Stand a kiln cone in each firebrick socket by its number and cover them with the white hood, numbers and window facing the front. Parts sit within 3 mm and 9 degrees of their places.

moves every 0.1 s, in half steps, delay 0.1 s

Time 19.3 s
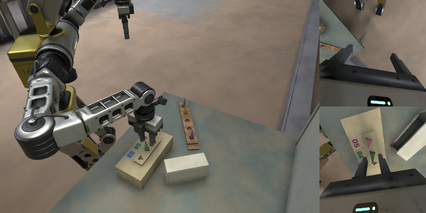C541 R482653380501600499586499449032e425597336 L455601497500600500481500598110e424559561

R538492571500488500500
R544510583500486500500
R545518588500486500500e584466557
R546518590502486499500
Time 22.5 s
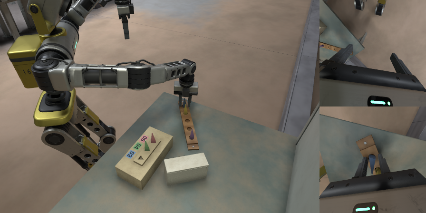C541 R524679458500600500600500491032e476603408 L455601497500600500481500598110e424559561

R500500500500500500476
hold
hold
hold
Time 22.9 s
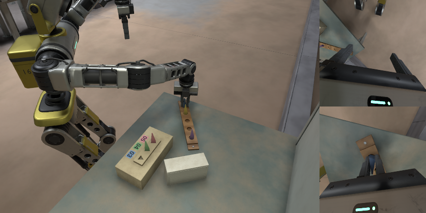C541 R524679458500600500600500491015e476603408 L455601497500600500481500598110e424559561

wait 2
R500490500
R500476500
R500448500
R499422498
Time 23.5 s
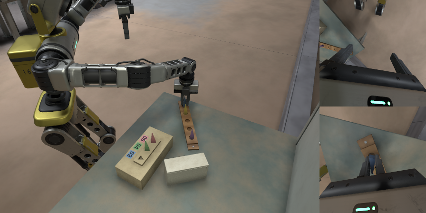C541 R523675458500600500600500491015e476601408 L455601497500600500481500598110e424559561

R495412489500502500500
R489418476500504500500
R475442452500506500500
R462466429500510500500e482462413
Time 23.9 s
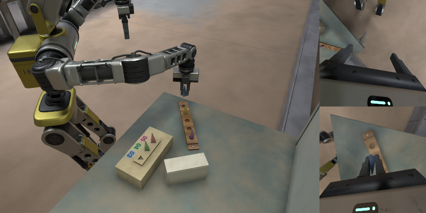C541 R522657454501600500599499489015e475591402 L455601497500600500481500598110e424559561

R453480413501512502500
R450484408499514503500
R452486407498514501500
R452488407498514501500
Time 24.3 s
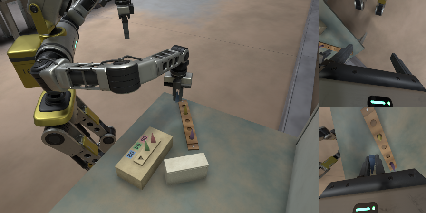C541 R511652435501600500598499479015e470585381 L455601497500600500481500598110e424559561

R451488405499514503500
R451486405501514502500
R451486405500512500500
R451486405498512501500
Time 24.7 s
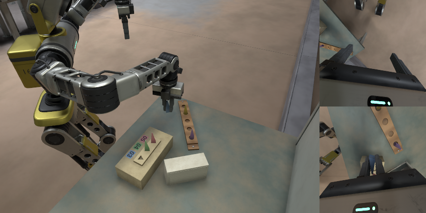C541 R501649415501600501595499470015e458585361 L455601497500600500481500598110e424559561

R452486407499514503500
R452486407498514501500
R451486405498514501500
R451486405498514501500
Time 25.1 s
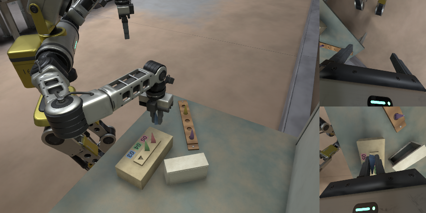C541 R490646395501600500592499460015e441589345 L455601497500600500481500598110e424559561

R452488407498512501500
R454492410498512501500
R461508425500510500500
R472528444501508502500
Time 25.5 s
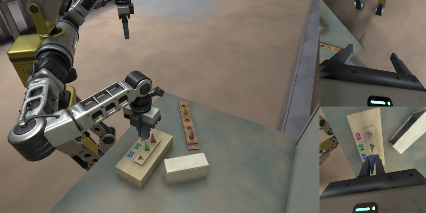C541 R479644375501600500587499451015e422597336 L455601497500600500481500598110e424559561

R486554468e470524499
R496570491498502501500
R500560500
R500540500
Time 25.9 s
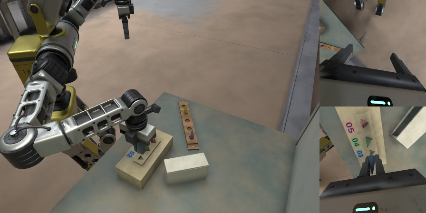C541 R476656370500600500586500449015e414603334 L455601497500600500481500598110e424559561

R500520500
hold
R500500500
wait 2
R500502500
R500506500
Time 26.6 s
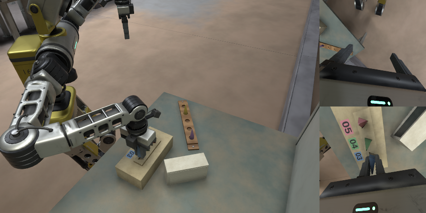C541 R476660369500600500586500449015e414602334 L455601497500600500481500598110e424559561

R500512500
R500516500
R500516500
R500514500
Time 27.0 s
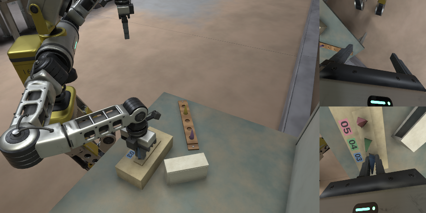C541 R476662369500600500586500449015e414602334 L455601497500600500481500598110e424559561

R500512500
R500508500
hold
hold
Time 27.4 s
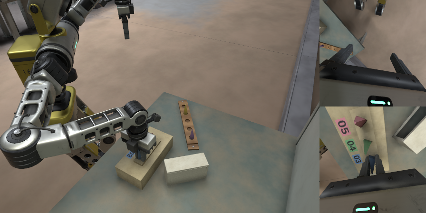C541 R476665369500600500586500449015e414602334 L455601497500600500481500598110e424559561

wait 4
R498500501
hold
hold
hold
R500500500500500500517
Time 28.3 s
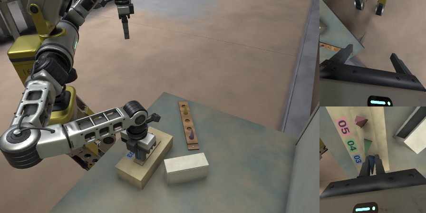C541 R476665370500600500586500449015e414602334 L455601497500600500481500598110e424559561

hold
hold
hold
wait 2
R499484498
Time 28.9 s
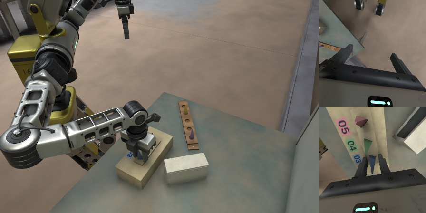C541 R476665370500600500586500449032e414602334 L455601497500600500481500598110e424559561

R500462500
R503436501
R506422498500504500500
R519438497500512500500
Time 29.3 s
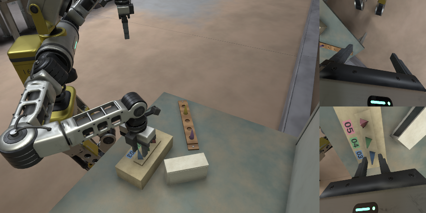C541 R476654369500600500586500449032e413602334 L455601497500600500481500598110e424559561

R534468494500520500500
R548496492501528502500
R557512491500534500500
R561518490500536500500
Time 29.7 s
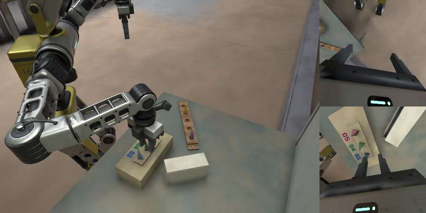C541 R485649368500600501576501434032e419599335 L455601497500600500481500598110e424559561

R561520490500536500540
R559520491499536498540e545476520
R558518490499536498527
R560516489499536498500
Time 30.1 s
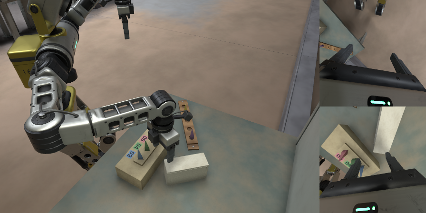C541 R498653366500600500555500416077e430594339 L455601497500600500481500598110e424559561

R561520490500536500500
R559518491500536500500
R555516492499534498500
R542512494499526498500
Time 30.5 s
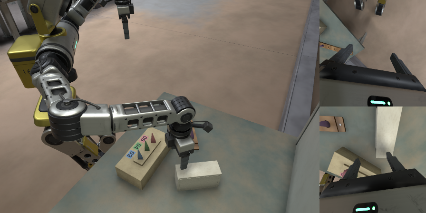C541 R511657364499600500529500404076e441591345 L455601497500600500481500598110e424559561

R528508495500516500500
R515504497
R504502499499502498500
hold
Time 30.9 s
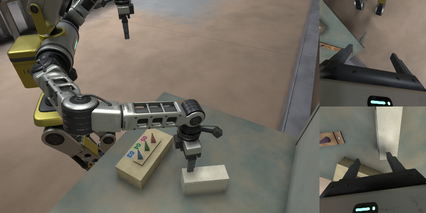C541 R517659363500600500519500402076e447591349 L455601497500600500481500598110e424559561

hold
hold
R512500489500502500500
R526500478500506500500
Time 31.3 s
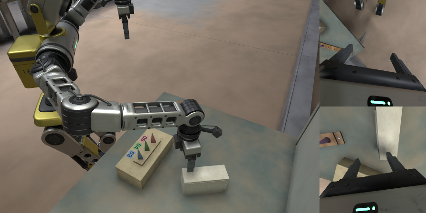C541 R517659363500600500519500402076e447591349 L455601497500600500481500598110e424559561

R547500466500508500500
R561502454500512500500
R555512460500510500500
R539526471500506500500
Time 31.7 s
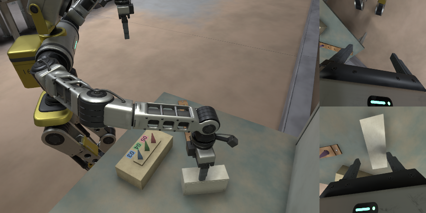C541 R527659354500600500511500401076e455592355 L455601497500600500481500598110e424559561

R520542484499504498500
R507550496
R500540500
R500522500
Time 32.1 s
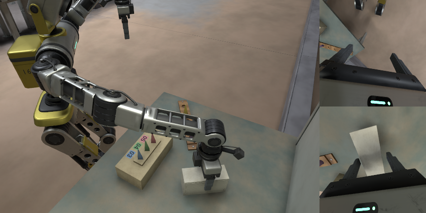C541 R531668352500600500509500400076e461598362 L455601497500600500481500598110e424559561

R500508500
hold
hold
R502500499500500500467
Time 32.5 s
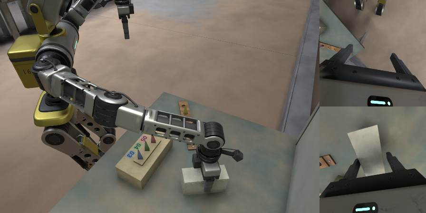C541 R531670352500600500509500400076e461600363 L455601497500600500481500598110e424559561

hold
R500500500
hold
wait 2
R497492499
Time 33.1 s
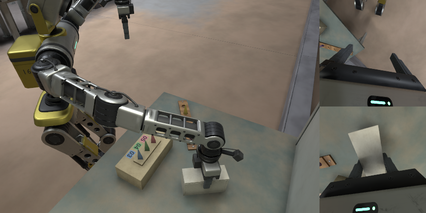C541 R531670352500600500509500400054e461600363 L455601497500600500481500598110e424559561

R496482501500498500500
R485458510500490500500
R473438518500480500500
R460426522500472500500
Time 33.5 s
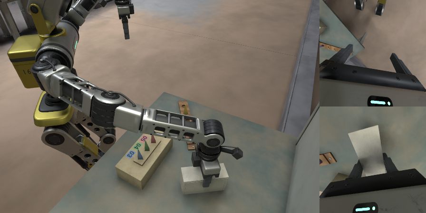C541 R530666352500600500512500401054e459597360 L455601497500600500481500598110e424559561

R453424527500468500500e451458456
R450424529501466502500
R448426530501464502500
R447426529500464500500
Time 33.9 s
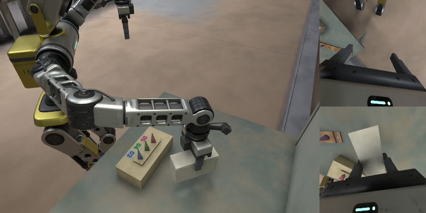C541 R520650358500600500535499406054e448588350 L455601497500600500481500598110e424559561

R447430529500464500500
R440446533501464502500
R432466539501466502500
R425482543501466502500
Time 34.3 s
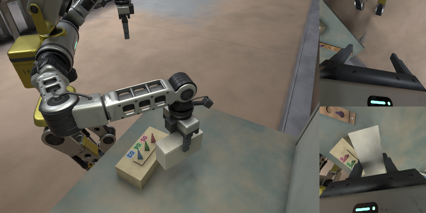C541 R508636364500600500559499419054e438587344 L455601497500600500481500598110e424559561

R421492544501464502500
R419496545500464500500
R425498543500468500500
R442498532501476502500
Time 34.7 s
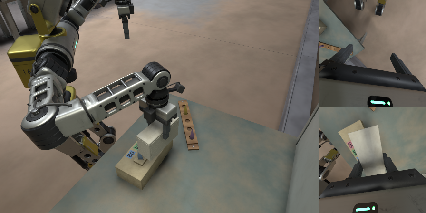C541 R491634374501600500578499438054e429592338 L455601497500600500481500598110e424559561

R461498521501484502500
R481498511501492502500
hold
hold
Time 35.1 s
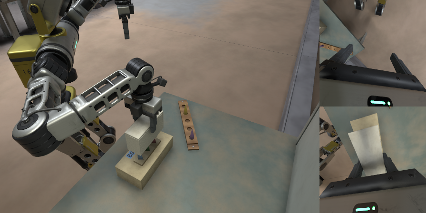C541 R482634379500600500586500448054e425595337 L455601497500600500481500598110e424559561

hold
hold
R501506502
R501516502
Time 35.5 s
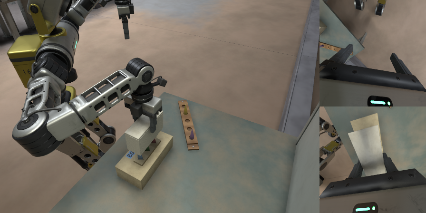C541 R482635379500600500586500448054e425594337 L455601497500600500481500598110e424559561

R500534500
R498548501
R498554501
R500550500
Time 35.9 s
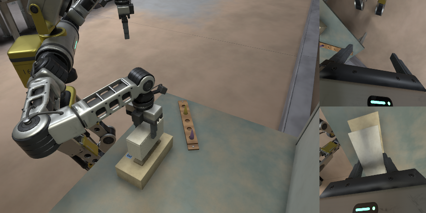C541 R482644379500600500586500448054e424596336 L455601497500600500481500598110e424559561

R500538500
R500526500
R500518500
R500512500
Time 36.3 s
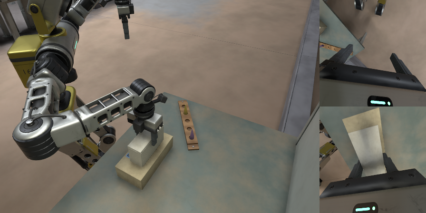C541 R482652379500600500586500448054e424597336 L455601497500600500481500598110e424559561

R498508501
R498504501
R500500500
hold
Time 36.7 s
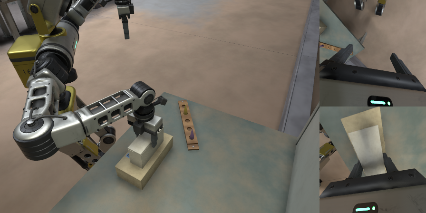C541 R482654379500600500586500448054e424597336 L455601497500600500481500598110e424559561

hold
R500502500500498500522
hold
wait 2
R500492500
